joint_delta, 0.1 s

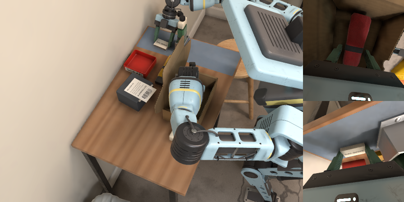R joints 122 26 -90 46 -62 73 -68, 713 -188 778, 7 53 -85, -99 14 0, 68. L joints -34 146 69 114 105 -64 -17, 470 90 805, 0 -20 -98, -100 2 0, 67. Torso joints 259. Base. Camera 251 804 1944, 27 -47 -84, -91 -40 -7

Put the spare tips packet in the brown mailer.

R516505502512500511514490 L519486508506520484490500 B500500500
